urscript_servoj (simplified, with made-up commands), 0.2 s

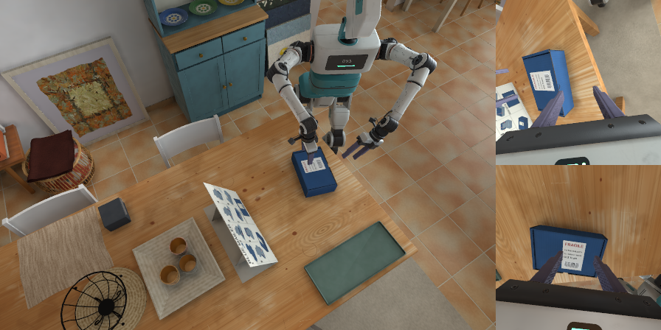R joints 113 29 -125 65 -54 77 103, 577 -228 163, -3 14 -99, -98 -21 0, 76. L joints 119 8 -146 77 -11 37 29, 565 6 121, 10 -47 -88, -18 86 -48, 73. Torso joints 306. Base. Camera 1361 -536 1429, -50 0 -86, 3 100 -1
right: servoj([1.9684, 0.5108, -2.1834, 1.1261, -0.9353, 1.3421, 1.7926])
right: rq_move(103)
left: servoj([2.0731, 0.1422, -2.5431, 1.3424, -0.2000, 0.6502, 0.5016])
left: rq_move(110)
set_torso([0.306])
set_base([0.000, 0.000, 0.0000])

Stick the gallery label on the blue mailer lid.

right: servoj([1.9898, 0.5719, -2.1893, 1.0597, -0.9370, 1.4154, 1.6860])
right: rq_move(93)
left: servoj([2.1327, 0.1613, -2.5215, 1.3046, -0.3320, 0.8112, 0.6131])
left: rq_move(93)
set_base([0.000, 0.000, -0.0001])
